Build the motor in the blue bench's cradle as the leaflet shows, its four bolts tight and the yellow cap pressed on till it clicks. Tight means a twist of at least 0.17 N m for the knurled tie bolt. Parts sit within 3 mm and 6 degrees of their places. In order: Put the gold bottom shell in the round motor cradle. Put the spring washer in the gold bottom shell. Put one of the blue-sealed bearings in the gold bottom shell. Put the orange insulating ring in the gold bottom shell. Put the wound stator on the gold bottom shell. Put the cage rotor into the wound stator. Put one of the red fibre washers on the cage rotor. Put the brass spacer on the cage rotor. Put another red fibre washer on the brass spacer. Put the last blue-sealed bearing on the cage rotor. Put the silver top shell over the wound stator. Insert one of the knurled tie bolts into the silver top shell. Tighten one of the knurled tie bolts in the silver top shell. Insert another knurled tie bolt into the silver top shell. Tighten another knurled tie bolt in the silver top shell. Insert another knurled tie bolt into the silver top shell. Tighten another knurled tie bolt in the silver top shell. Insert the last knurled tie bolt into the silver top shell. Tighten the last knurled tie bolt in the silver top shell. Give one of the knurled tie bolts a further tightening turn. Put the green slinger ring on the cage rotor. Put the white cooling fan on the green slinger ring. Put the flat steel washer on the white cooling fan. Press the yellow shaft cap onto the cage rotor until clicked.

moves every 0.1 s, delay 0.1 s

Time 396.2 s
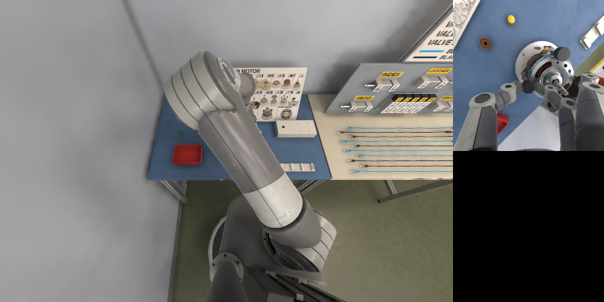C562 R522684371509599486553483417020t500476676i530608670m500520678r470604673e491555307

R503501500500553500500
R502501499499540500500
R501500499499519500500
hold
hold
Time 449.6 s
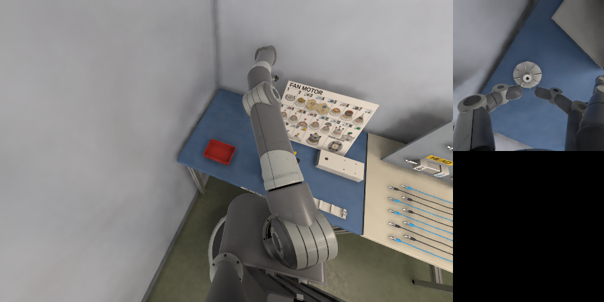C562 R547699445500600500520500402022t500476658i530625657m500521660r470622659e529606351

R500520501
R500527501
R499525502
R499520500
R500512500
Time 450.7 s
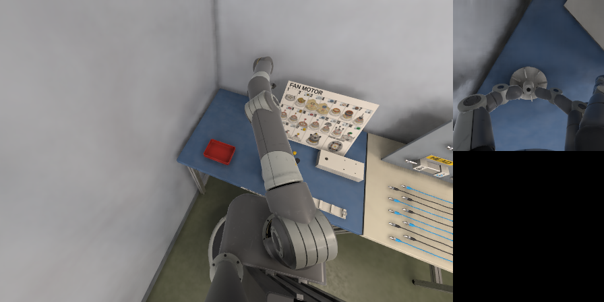C562 R547713446500600500520500402022t500476658i530625657m500521660r470622659e532616352

Rt500505500
Rm500495500
Rt500504500m500495500r500503497
Rt500503500
Rt500499500m500499500
Rt500500498i500498502m500497498r500503498
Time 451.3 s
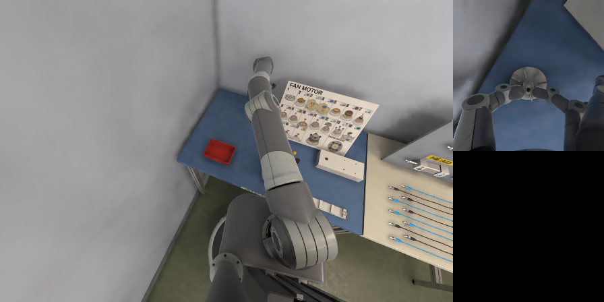C562 R547713446500600500520500402012t500481658i530625657m500516660r470621660e532616352

Rt500501498i500494505m500496497r500499500
Ri500493506m500496498r500497502
Rt500504498i500493506m500495498r500492506
Ri500492506m500494498r500492506
Rt500505498i500492506m500493497r500492506
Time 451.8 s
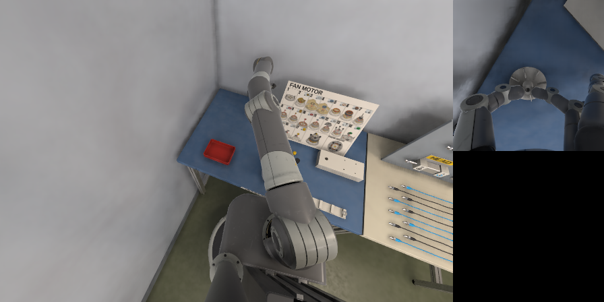C562 R547713446500600500520500402012t500480658i530618663m500515659r470617663e532616352

Ri500493505r500492505
Ri500492505r500492505
Rr500492505
R500498500i500494503r500492505
R500489498i500494503r500492504
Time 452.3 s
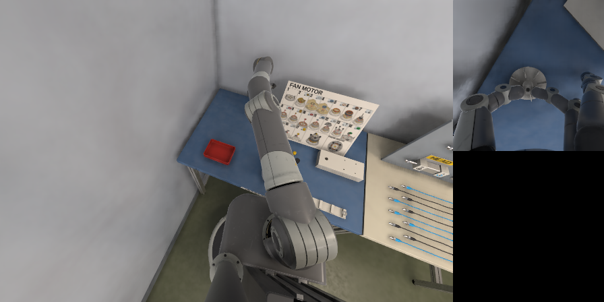C562 R547713446500600500520500402011t500481658i530606671m500515660r470605671e532616352

R500476496i500494503r500493503
R498463489i500494503r500495502
R497457481i500494503r500496502
R495456473
R495459466e471449479
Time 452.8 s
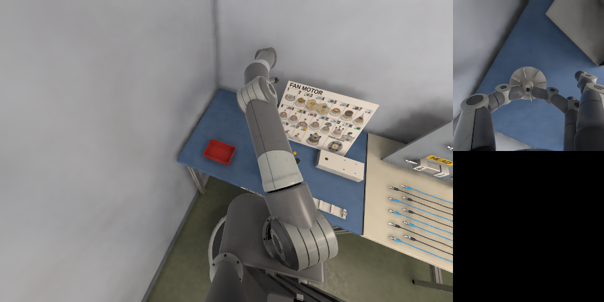C562 R546696439500600501520501402011t500481658i530597675m500515660r470595676e524599349

R496464461e472451474
R496468457e476453472
R497473453e480456471
R499477451
R500481450
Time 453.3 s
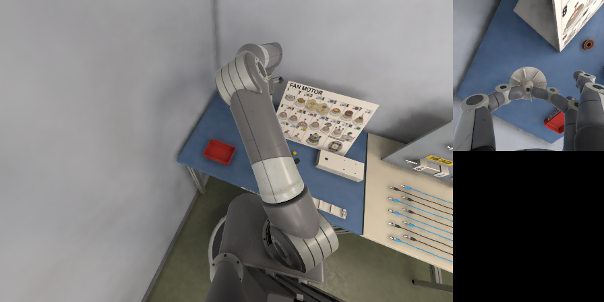C562 R544679416500600501520501402011t500481658i530596676m500515660r470594677e510571334

R502483450
R503485449
R504487448
R505489447
R507491448
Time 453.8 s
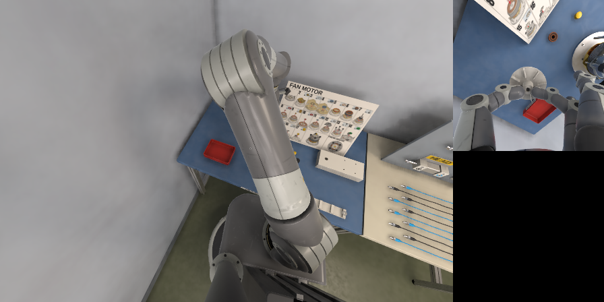C562 R545671388500600501521501402011t500481658i530596676m500515660r470594677e506551316

R508493448
R509494448
R510495448
R511496448499501500500
R513497448
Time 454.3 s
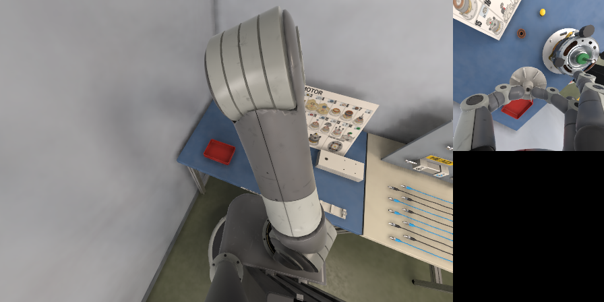C562 R549667360500600501520501402011t500481658i530596676m500515660r470594677e510536296

R515498449
R516500451
R517501456
R513501466
R509502477
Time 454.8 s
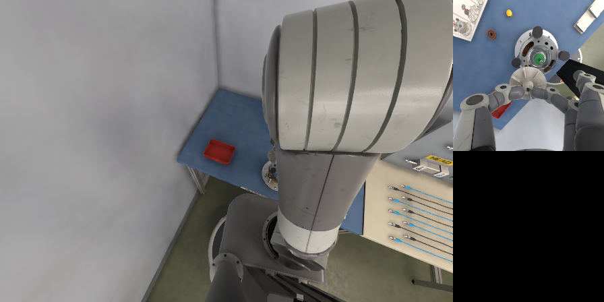C562 R557667334499600501520501402011t500481658i530596676m500515660r470594677e523525279

R505501489
hold
hold
hold
hold
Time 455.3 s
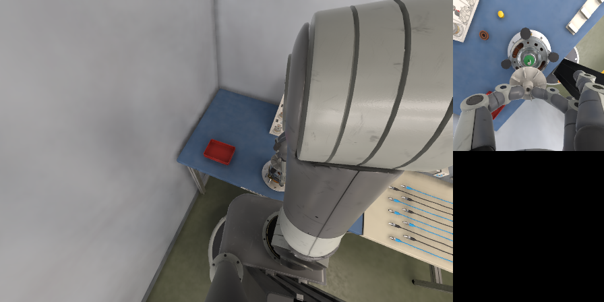C562 R559668329500600500520500402011t500481658i530596676m500515660r470594677e526523275

hold
hold
R511501502
R521503504
R524505504
R521506503501500500500
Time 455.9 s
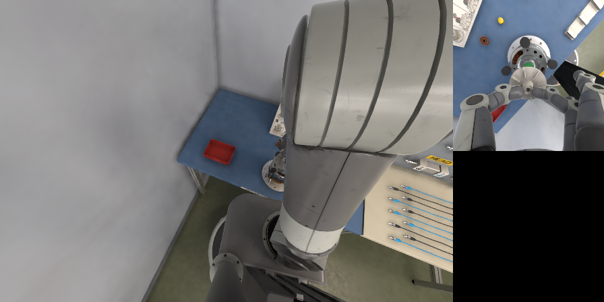C562 R565669330500600500520500402011t500481658i530596676m500515660r470594677e526524278

R512508502
R504509501
R500508500
R499505500
R500503500
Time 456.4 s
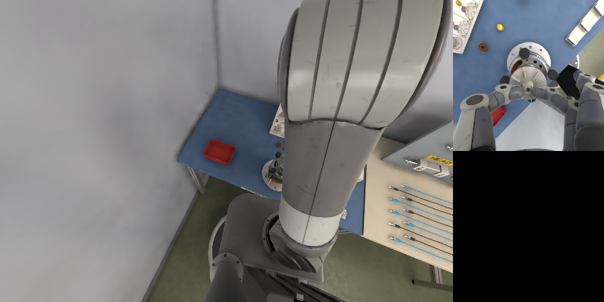C562 R569673331500600501520501402011t500481658i530596676m500515660r470594677e527526286

hold
hold
hold
R500505500
R500511500
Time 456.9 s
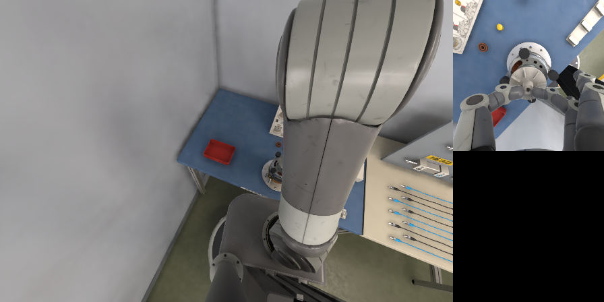C562 R569674331500600501520501402011t500481658i530596676m500515660r470594677e527526287

R500513500
R500512500
R500509499
R500506499
hold
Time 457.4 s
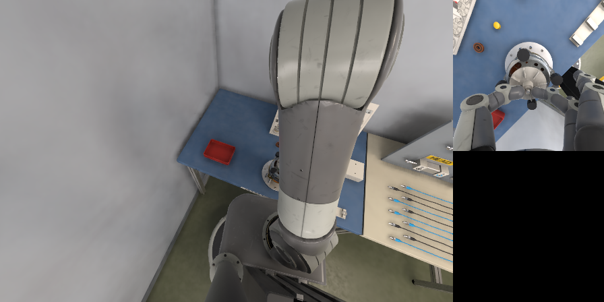C562 R569680331500600501520501402011t500481658i530596676m500515660r470594677e527529294

hold
hold
Rt500503499m500496499
Rt500501500m500499500
Rt500498500m500502500
Rt500497500m500503500
